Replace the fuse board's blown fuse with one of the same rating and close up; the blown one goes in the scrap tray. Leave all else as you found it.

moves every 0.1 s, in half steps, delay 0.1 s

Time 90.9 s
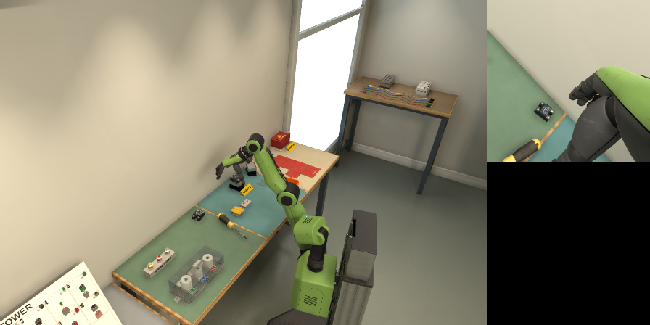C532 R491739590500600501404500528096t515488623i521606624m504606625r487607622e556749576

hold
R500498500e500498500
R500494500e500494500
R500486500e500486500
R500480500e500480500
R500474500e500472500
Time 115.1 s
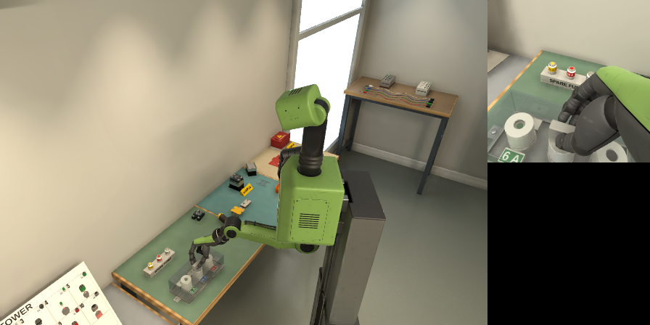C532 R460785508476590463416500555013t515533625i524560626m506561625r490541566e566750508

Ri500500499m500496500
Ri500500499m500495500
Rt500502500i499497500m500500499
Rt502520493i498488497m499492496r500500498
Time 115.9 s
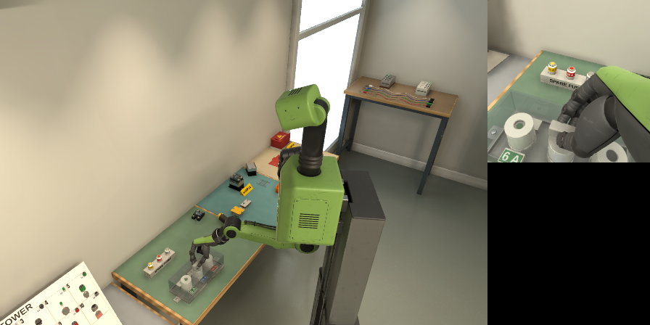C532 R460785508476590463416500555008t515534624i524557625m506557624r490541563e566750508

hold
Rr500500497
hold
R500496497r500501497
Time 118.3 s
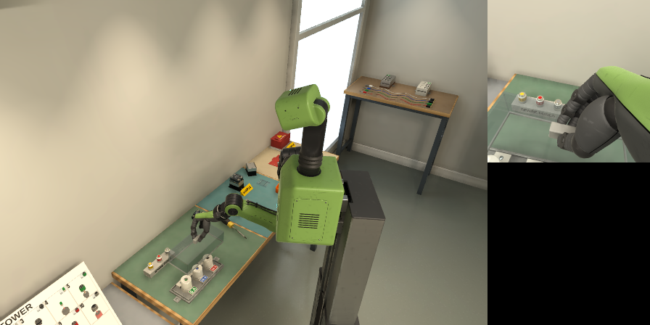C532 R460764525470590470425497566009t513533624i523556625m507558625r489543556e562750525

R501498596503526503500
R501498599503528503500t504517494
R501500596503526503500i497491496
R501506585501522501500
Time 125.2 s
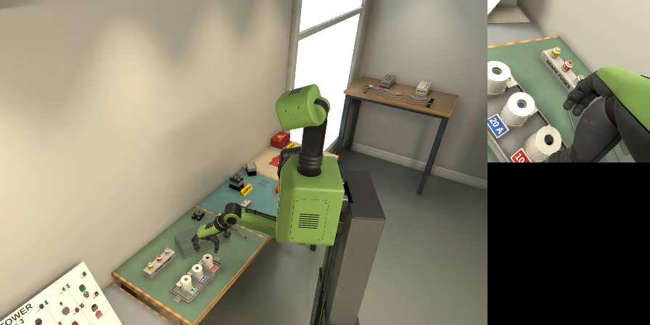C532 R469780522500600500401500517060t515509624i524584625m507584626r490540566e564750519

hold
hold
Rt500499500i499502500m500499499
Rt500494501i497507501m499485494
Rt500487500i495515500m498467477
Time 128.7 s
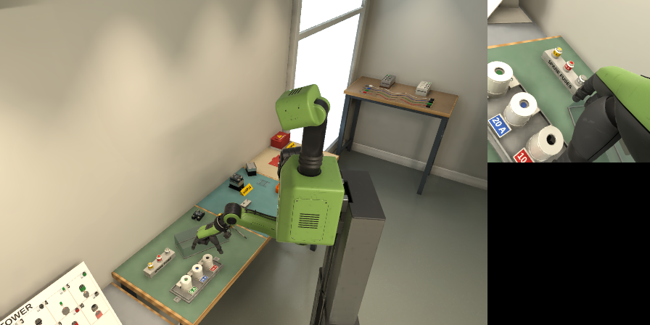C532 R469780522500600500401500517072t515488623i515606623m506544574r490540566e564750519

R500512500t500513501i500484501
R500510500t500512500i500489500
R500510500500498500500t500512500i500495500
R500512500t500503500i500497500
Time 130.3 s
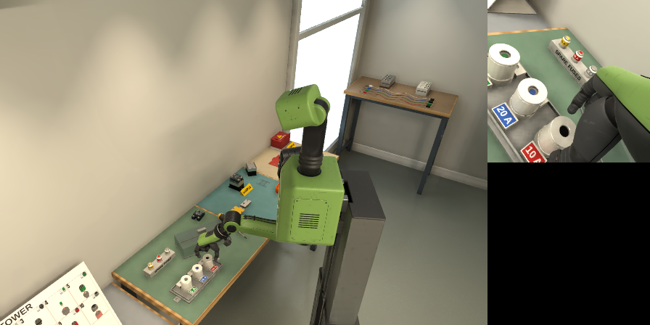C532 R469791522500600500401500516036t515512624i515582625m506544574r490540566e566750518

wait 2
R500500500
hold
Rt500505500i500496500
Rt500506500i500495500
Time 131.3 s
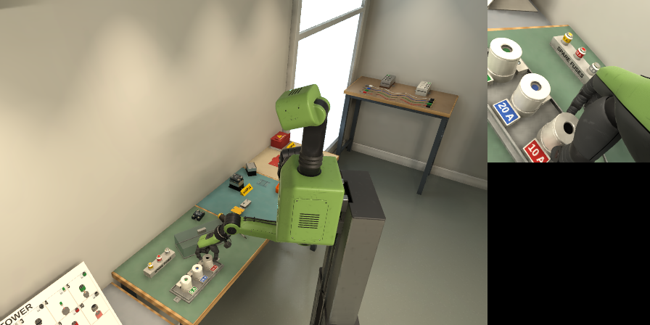C532 R469793522500600500401500516028t515517624i515576625m506544574r490540566e566750518

Rt500504500i500495500
Rt500499500i500495500
Rt500504499i500497499r500500499
Rt500511498i501491498m500500498r500500497
Rt501518496i502485496m500500497
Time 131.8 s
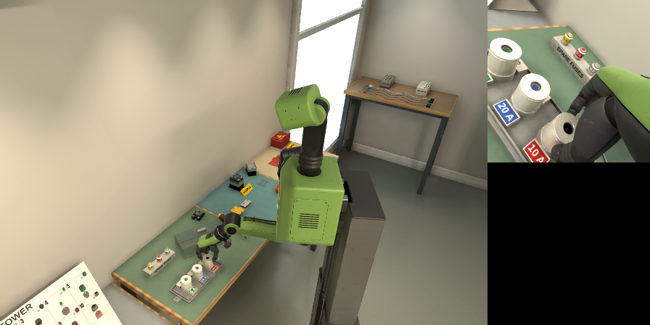C532 R469793522500600500401500516023t515519624i515571625m506544574r490540566e566750518

Rt501518496i502484496m500500497r500500497
Rt501518496i502483496m500500497r500500497
Rm500500497r500500497
R499500499500498500500m500500497r500500497
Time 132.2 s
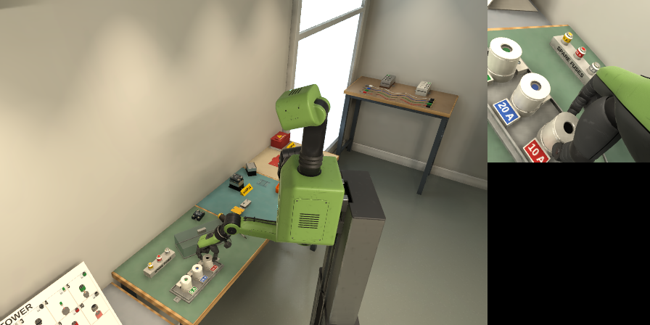C532 R469793522500600500401500516021t516521624i515570625m506544570r490540562e566750518

Rm500500497r500501497
hold
R500500500500500500500i502484496m500500497r500501498
hold
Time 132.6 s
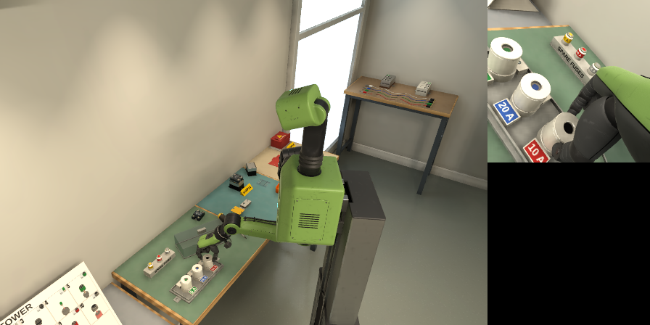C532 R469793522500600500401500516021t516521624i515570625m506544567r490541558e566750518

Rm500500497r500501498
hold
hold
Rt500518496m500501499r500501499
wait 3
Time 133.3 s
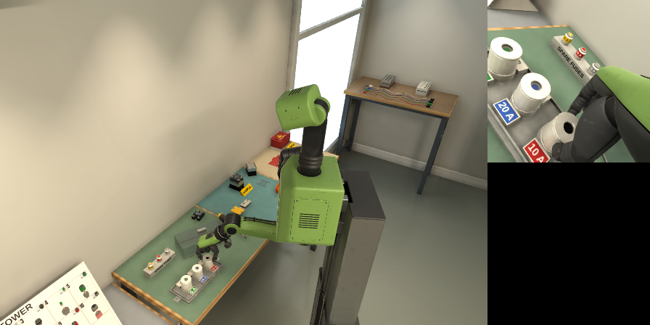C532 R469793522500600500401500516022t516521624i515570625m506545563r490543555e566750518

Rt500510498i501491498m500500501r500500501
Rt500496500i500504500m500500502r500499502
Rt500495500i500505500m500499503r500499503
Rt501496500i499504500m500499503
Rt502498500r500500502
Rm500500502
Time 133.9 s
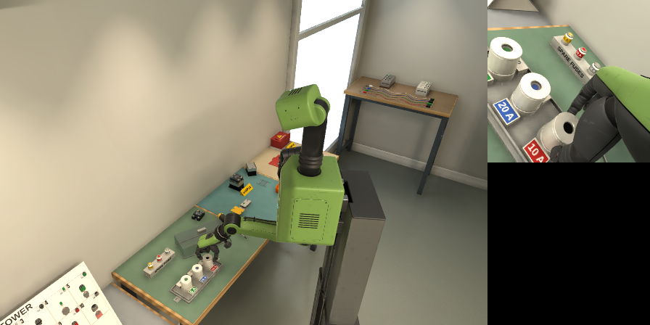C532 R469793522500600500401500516028t516516624i514575625m506544566r490542559e566750518

Rt502502500i500498500r500500501
Rt501508499i501492499m500500502r500500501
Rt500517498i502484498
Rt500521496i503480496r500499501
Rt495519496i503480495
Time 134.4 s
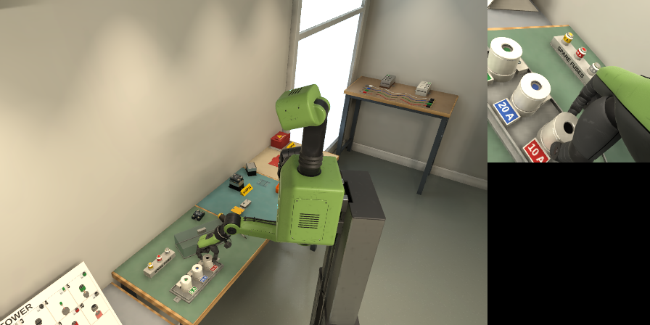C532 R469793522500600500401500516021t518521624i515570625m506544568r490542560e566750518

Rr500500501
Rt494520495i504480494
Rt494521495i506480494
Rt493522496i506479494m500500501
R500500497t492524496i505479494
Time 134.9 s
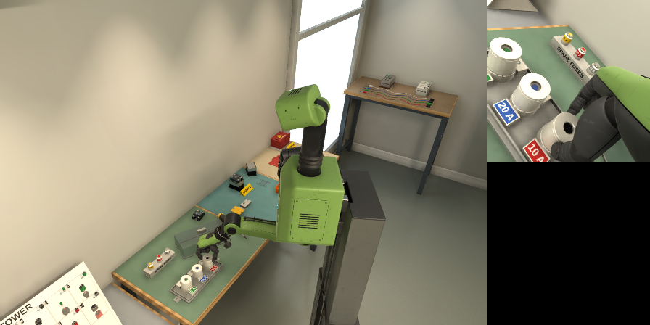C532 R469793522500600500401500516021t517521624i517570625m506544569r490542561e566750518

Rt492525496i503478494
Rt493526496i501477494
Ri498477494
Rt494503499i504497499
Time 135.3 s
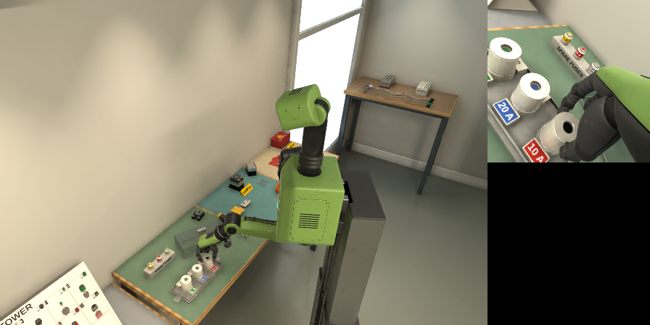C532 R469793522500600500401500516015t503525625i529566626m506544569r490542561e566750518

Rt495499500i504501500
Rt496497500i503503500
Rt502494500i498506500
Rt511492500i489508500
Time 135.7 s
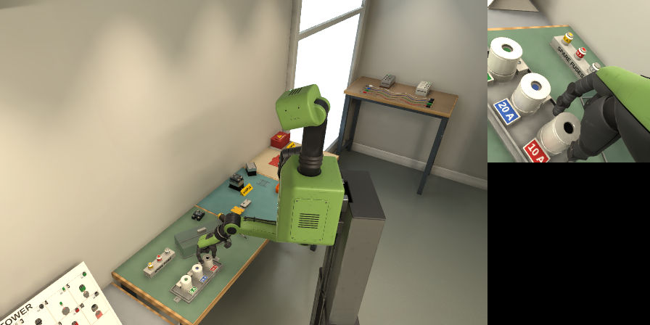C532 R469793522500600500401500516014t495526624i535565625m506544569r490542561e566750518

Rt518492500i482508500
Rt518494500i483505500
Rt511502499i490497499
Rt505513498i498487498
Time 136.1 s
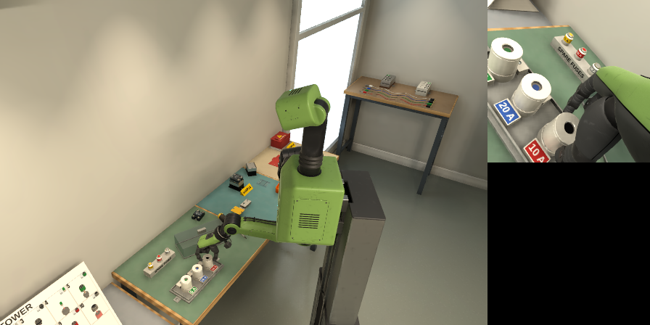C532 R469793522500600500401500515027t513517625i518575626m506544569r490542561e566750518

Rt501520496i502480496
Rt496520495i503479495
hold
Rt496520495i505480494
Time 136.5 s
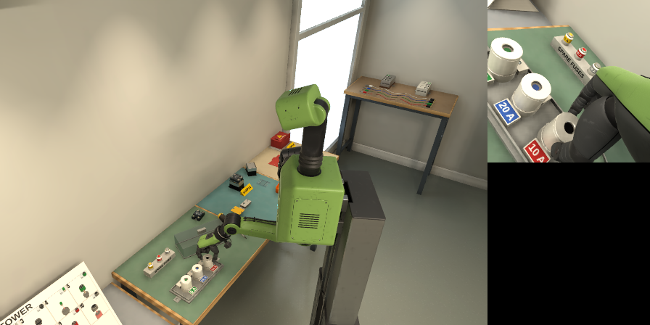C532 R469793522500600500401500516022t516520624i514571625m506544569r490542561e566750518

Rt496521495i505479494
Rt497522496i506479494
Rt498523496i504479494
Rt499524496i503478494
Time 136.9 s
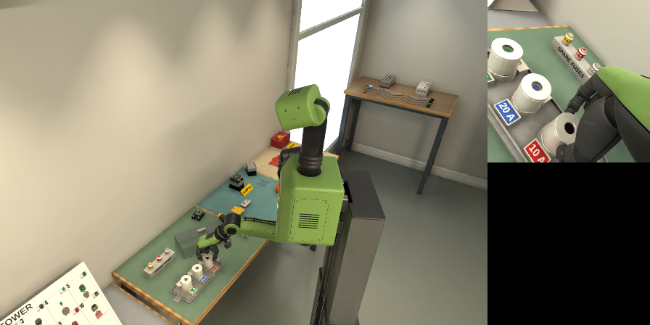C532 R469793522500600500401500516021t509521624i520570625m506544569r490542561e566750518

Rt501525497i500478494
Rt503524497i497478494
Rt497503500i503497500
Rt496499500i503501500
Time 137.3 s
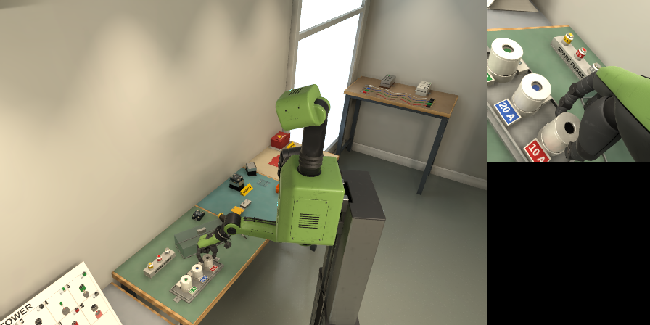C532 R469793522500600500401500516012t499527624i531564625m506544569r490542561e566750518

Rt496497500i503502499
Rt500496500i500504499
Rt508493500i493507500
Rt516492500i485509500
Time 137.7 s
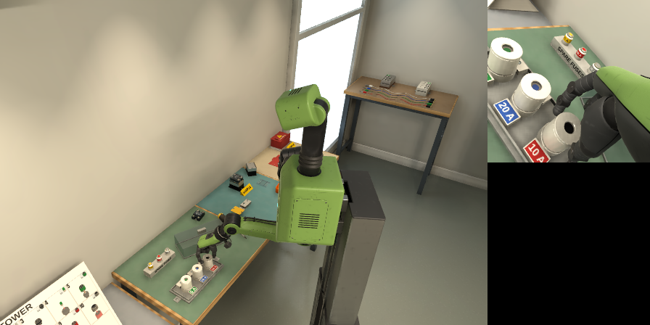C532 R469793522500600500401500516016t495525624i535566625m506544569r490542561e566750518

Rt519493500i481506500
Rt514499500i487501500
Rt507508499i495491499
Rt502518497i501482497
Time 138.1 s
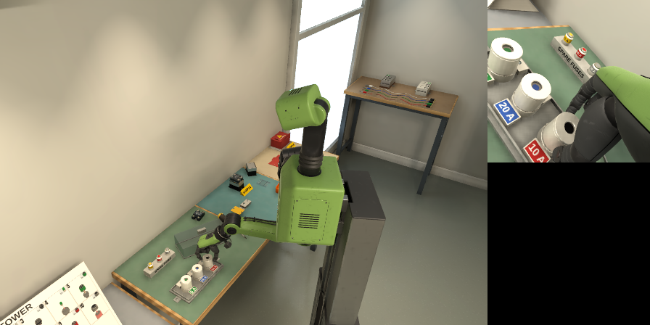C532 R469793522500600500401500515027t515517624i515575625m506544569r490542561e566750518

Rt501521496i503479496
Rt496519496
Rt496519496i504480495
Rt496520495i505480494
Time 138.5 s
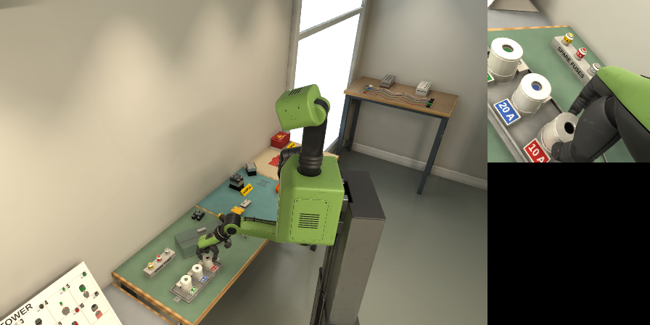C532 R469793522500600500401500515021t516521624i514570625m506543569r490542561e566750518

Rt496521495i505480493
Rt497523495i505479493
Rt497524496
Rt499525496i502478494
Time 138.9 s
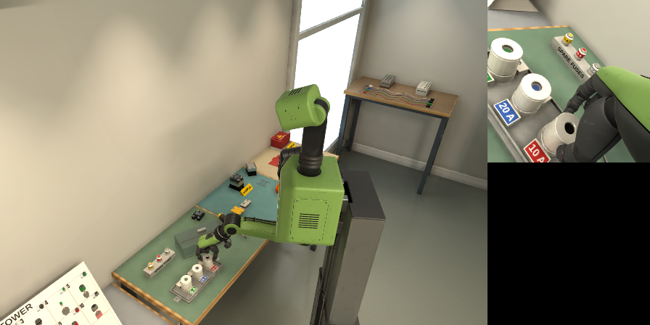C532 R469793522500600500401500516020t508521624i522569625m506544569r490542561e566750518

Rt501525497i499478494
Rt504524497
Rt496501500i503499500
Rt496498500i504502500
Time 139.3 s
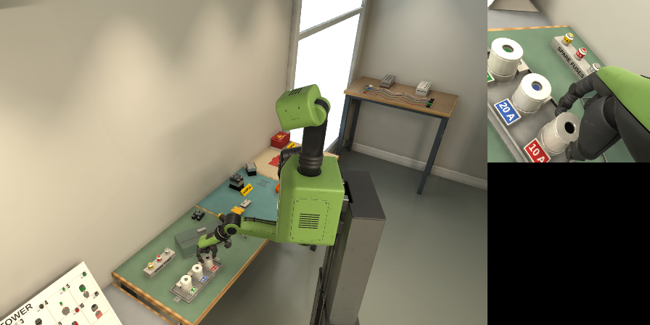C532 R469793522500600500401500516012t498527624i531564625m506544569r490542561e566750518

Rt497497500i503503500
Rt504494500i497506500
Rt513492500i488508500
Rt519492500i481507500
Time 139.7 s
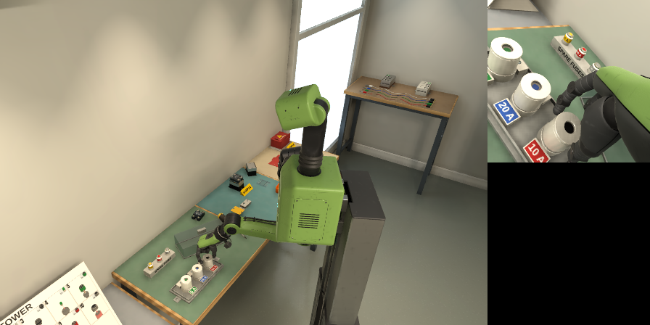C532 R469793522500600500401500516017t496524624i534568625m506544569r490542561e566750518

Rt517496500i484503500
Rt510504499i492495499
Rt504514498i499485498
Rt501521496i502480496
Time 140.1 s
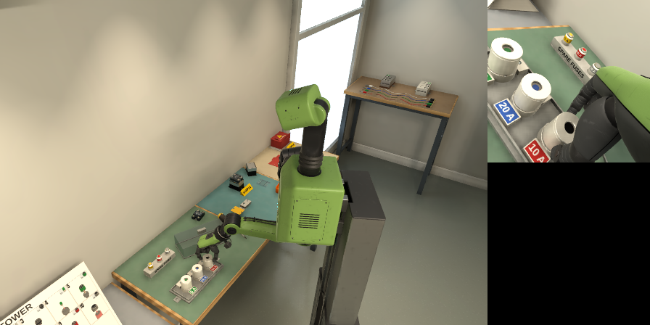C532 R469793522500600500401500516025t517518624i515573625m506544569r490542561e566750518

Rt496519496i503480495
Rt496519496
Rt495519495i504480494
Rt496520495i506480494
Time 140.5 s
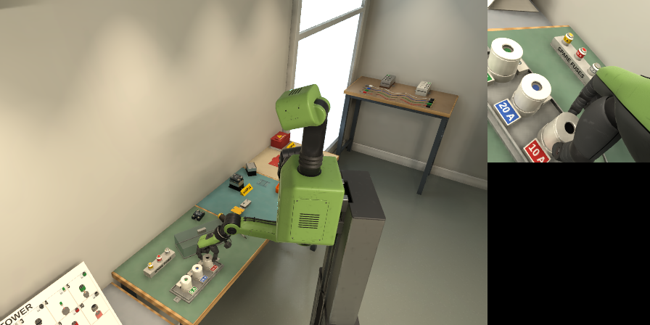C532 R469793522500600500401500516021t515521624i515570625m507543569r490542561e566750518

Rt496522496i506479494
Rt497523496i505479494
Rt499524497i502479494
Rt501524497i499478494
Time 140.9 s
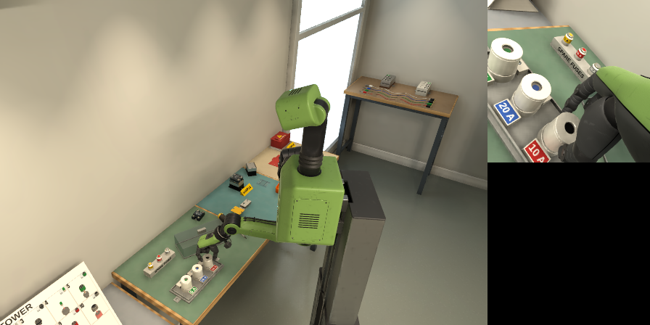C532 R469793522500600500401500516018t506523624i524568625m506544569r490542561e566750518

Rt503524497
Rt496502500i503498500
Rt496499500i504501500
Rt496498500i504502500
